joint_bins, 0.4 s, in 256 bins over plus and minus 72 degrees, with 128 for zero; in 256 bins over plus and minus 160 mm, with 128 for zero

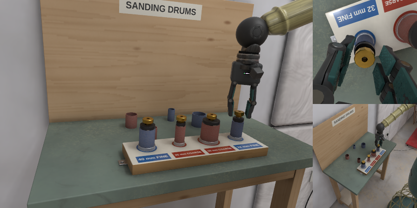R joints 163 65 4 131 -80 -64 -79, 511 -419 985, 0 0 -100, 85 53 0, 40. Torso joints 672. Camera 198 245 1180, 69 -67 -27, -68 -73 5

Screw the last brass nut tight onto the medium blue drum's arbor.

128 128 128 128 128 128 118 36 128
